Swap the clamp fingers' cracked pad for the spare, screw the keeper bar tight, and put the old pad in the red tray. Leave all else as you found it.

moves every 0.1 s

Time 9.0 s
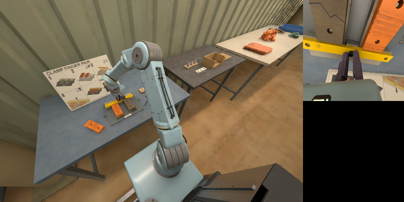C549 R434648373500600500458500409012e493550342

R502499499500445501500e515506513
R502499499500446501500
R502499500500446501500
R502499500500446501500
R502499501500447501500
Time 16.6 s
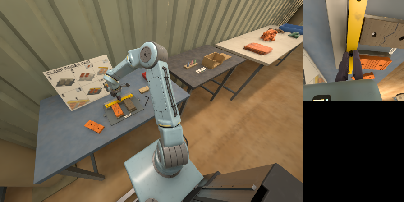C549 R436647373500600500586500449011e499553348

R500501501499448501500
R500501500499464501500
R500501499499485501500
hold
hold
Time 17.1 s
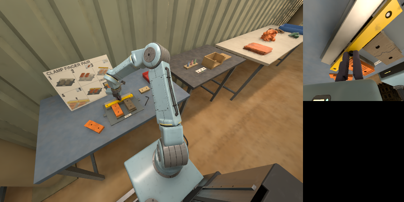C549 R436647374500600500599501489011e502555351

R501501498500500500510
R502501498500503499508
R502501497499522499500e492493492
R500501497500541500500
R498499496501551500500
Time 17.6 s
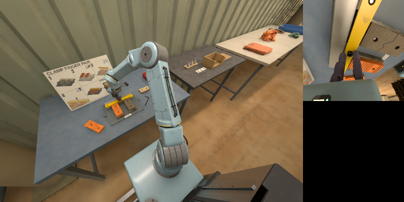C549 R436648373500600500587500451019e499552348

R498500497500553499500
R497500498500554499500
R496500498500554499500
R496499498500554500500
R496500500500556499500
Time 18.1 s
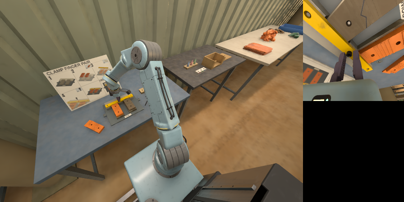C549 R435648371500600499503499400019e492548341

R496500501501557499500
R496500501501556499500
R497500502500556499500e487498491
R497500504500556499500
R497500504500556499500
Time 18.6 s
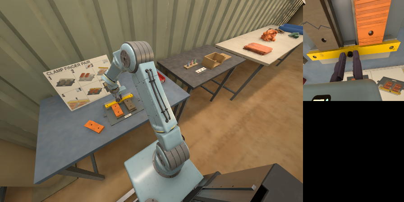C549 R433648373500600500414500449019e484547335

R498500503501556499500
R499500504501556499500
R500500505500556500500
R501500504500556500500
R503500504500557499500
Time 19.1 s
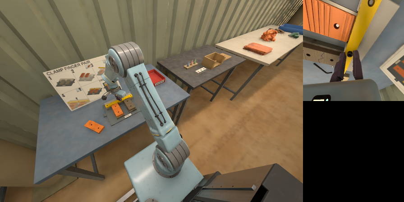C549 R433648375500600500414500551019e476546328

R503500503500556499500e488501491
R503500503501556499500
R504500502501557500500
R504500501501557500500
R505500501500556500500
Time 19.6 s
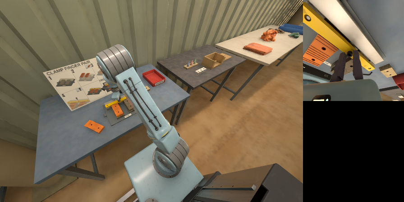C549 R435648376500600500503500600019e468547322

R504500499500556500500
R504500498500556499500e487502487
R502500497501555499500e487503487
R501500497501542500500
R500500498500519500500
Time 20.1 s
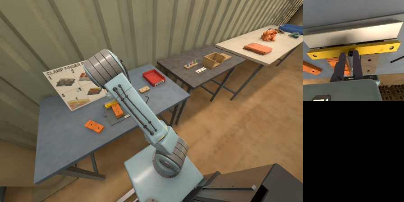C549 R436648375500600500580500560019e461548315

hold
hold
hold
hold
R500500500500500500481
hold
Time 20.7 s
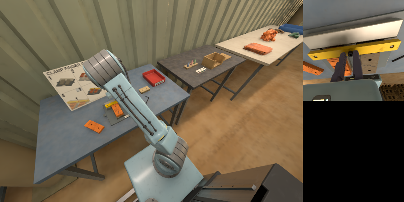C549 R436648375500600500581500559014e461548315

hold
hold
hold
hold
R501500501500494500500
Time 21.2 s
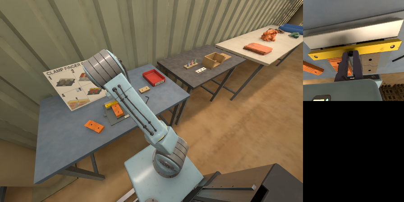C549 R436648375500600499580500560012e461548315

R500500501500474500500
R499500502500454501500
R498500501500444501500
R498500501500443500500
R498500500500443500500
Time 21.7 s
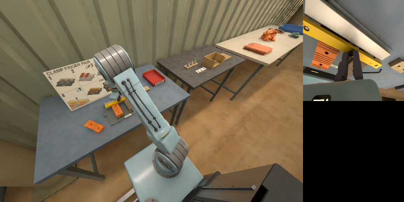C549 R435648375499600501504499600012e467546320

R498500500499443500500
R498501499499443500500
R498501498500444500500
R498501498500444500500
R499501497500443500500
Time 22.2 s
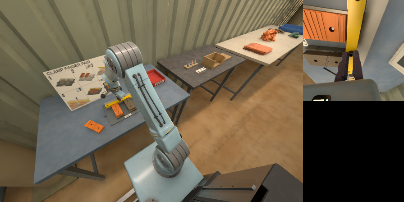C549 R433647375499600500414499551012e475546327

R499501497500444500500
R500501497499444500500
R500501497499443500500e516502514
R501501497500443500500
R501501497500443500500
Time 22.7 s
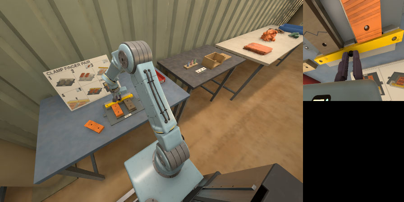C549 R433647373500600500414500450012e483546333

R502501497500444500500
R502501498500444501500
R502501498499444501500
R503500499499443501500
R503500499500445501500
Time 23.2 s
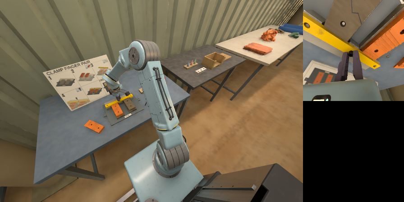C549 R435647372500600500502500400012e490548339

R502500500500445501500
R502500500500446500500e515508515
R502500501500447500500
R502500501499447501500
R501500502499446501500
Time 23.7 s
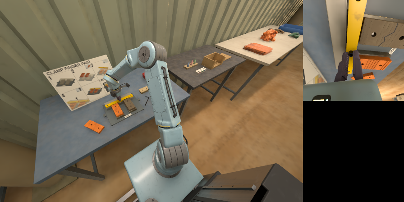C549 R436647373500600501586500449012e498551346

R500500502499447501500
R500500501499464500500
R500500500500486500500
hold
hold
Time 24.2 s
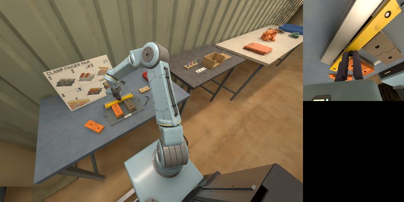C549 R436647374500600501599500490012e501554349

R501500499499500500510
R502500499499503500507
R502500498500521500500
R500500497501541500500
R498500496500551500500
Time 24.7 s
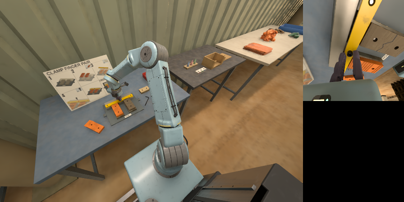C549 R437648373500600500592500460019e499552347

R498500497500554500500
R497500498500554499500
R496500497500553499500e488495490
R496500498500554499500
R497500500500556499500
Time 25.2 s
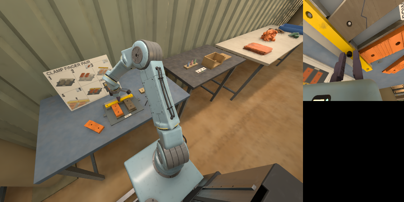C549 R435647371500600500504500400019e492548341

R495500501501557500500
R496500502501557500500
R497500502500556499500
R497500503500556499500
R497500503500556499500
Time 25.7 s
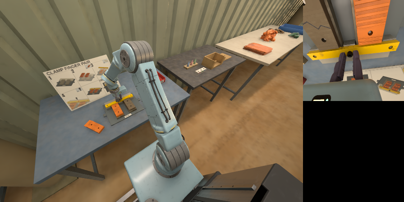C549 R433647373500600500414500448019e484546334

R498500504500556500500
R499500505500556500500e488500492
R501500505500557499500e488500492
R502500504500556499500e487500490
R501500503501556500500e487500489
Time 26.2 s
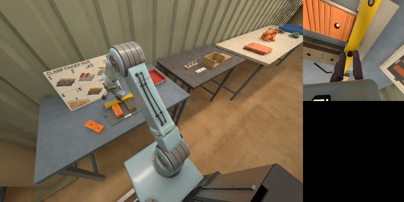C549 R433647375500600500414500550019e476546329

R502500503501556500500
R504500503500556500500
R504500502500556500500
R504500501500556499500
R505500500500556499500
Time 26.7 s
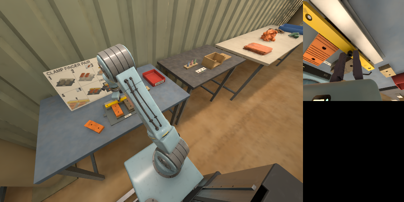C549 R435647376500600500502500600019e469547322

R505500500501557500500
R504500498501556500500
R502500497500556500500e487503487
R501500497500541500500
R501500499501519500500
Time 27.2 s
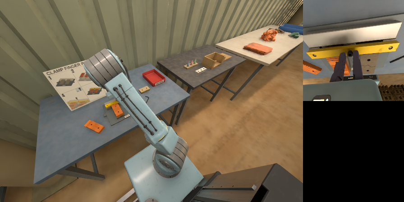C549 R436647375500600500579500561019e462548315

hold
R500500500500500500500
hold
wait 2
R500500500500500500481
hold
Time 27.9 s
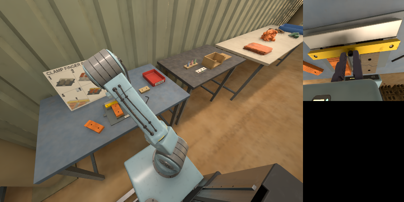C549 R436647375500600500580500559014e461548315

hold
hold
R500500501500494500500
R499500501500474500500
R498501502500454500500
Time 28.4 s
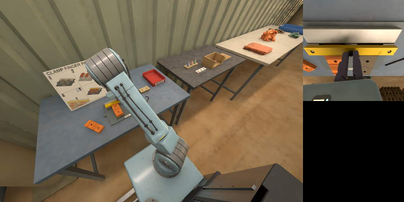C549 R436647375500600500562500578012e463547316

R498501501499445500500
R497501501499443500500
R497501500499444500500
R497501500499444500500
R498501499499444500500
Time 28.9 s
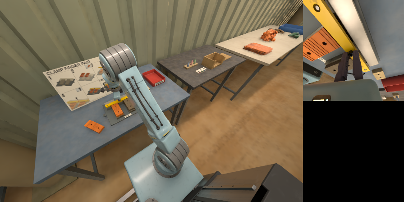C549 R434647375500600500462500592012e470546323

R498501498499444500500
R498501498499443500500e516499515
R499501497499443500500
R499501497499443500500
R500501497499443500500
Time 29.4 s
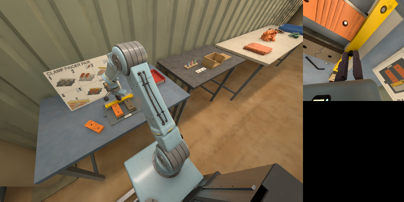C549 R433647374500600500401500510012e478546330

R500501497499445501500
R501501497500445501500
R501501497500443501500
R502501497500444500500
R502501498499444500500
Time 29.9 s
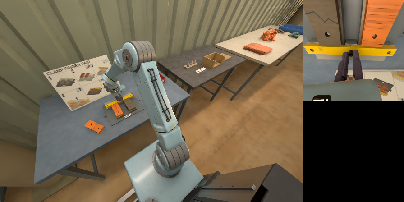C549 R434647373500600500442501418012e486546335

R503501498499443501500
R503501499499444501500
R503501500499444501500e517507514
R502501500499445501500
R502501501499447501500
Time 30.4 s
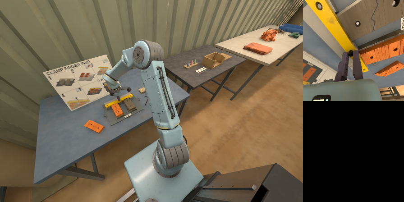C549 R435647373500600500542500409012e494549342

R502501501500446501500
R501501501500447501500
R501501502499447501500
R500501502499447501500
R500501501499465501500
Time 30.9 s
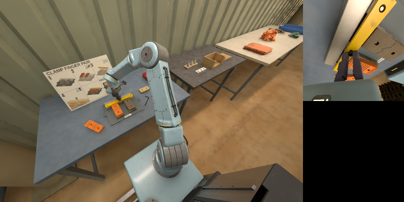C549 R436647374500600500599500484012e500553348

R499501500500486500500
hold
hold
R501501499499500500510
R502501499499503500506e504501502
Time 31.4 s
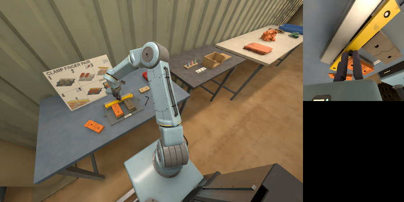C549 R437647374500600500599500489018e501553349

R501501498500522500500e499498498
R500500497500541500500
R498500496500551500500
R498500497500553499500
R497500498500553499500
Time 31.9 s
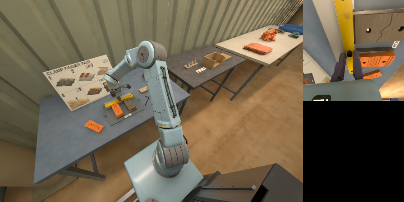C549 R436647372500600499561500420018e497550345

R496499498501554499500
R496499499501554499500
R496500500500555499500e487496490
R496500501500556499500e487497491
R496500501501557499500e485497490
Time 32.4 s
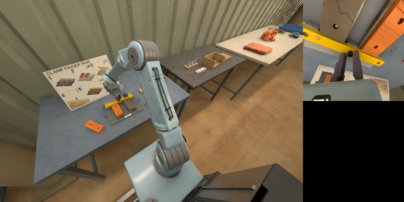C549 R434647372500600500462500408018e489547338

R496500502501557499500e485497489
R497501503500556500500
R498500504500556500500
R498499504500556499500
R499500504500556499500
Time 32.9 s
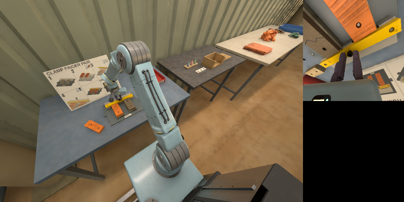C549 R432647374500600500401500489018e481546332

R500501504501556499500
R501500504501556499500
R502500504500557500500
R503500504500556500500
R504500503500556499500
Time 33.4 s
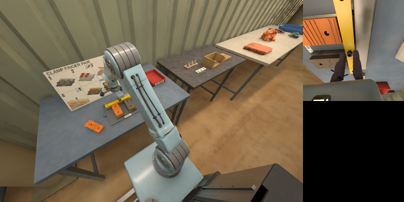C549 R433647376500600500442500581018e473546326

R504500502501557499500e489501490
R504500501501556500500e490500490
R505500500501556500500
R504500499500556500500
R503500498500556500500
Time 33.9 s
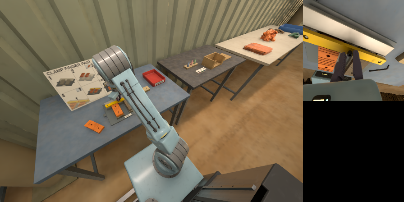C549 R436647376500600500544500590018e466547320

R503499497501556500500
R501500497501541500500
R500500499500518500500
hold
hold
hold
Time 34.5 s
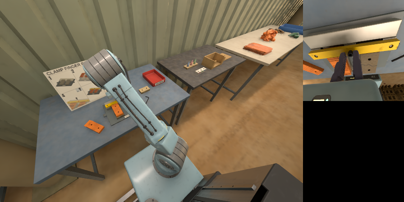C549 R436647375500600500580500559018e461548315

hold
R500500500500500500482
hold
hold
hold
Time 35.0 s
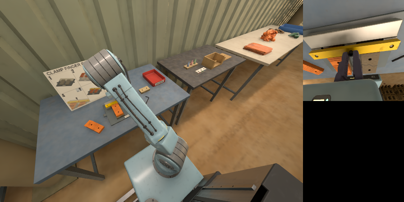C549 R436647375500600500580501560012e461548315

hold
hold
R501501501500494499500
R500501501500474499500
R499501501500454500500
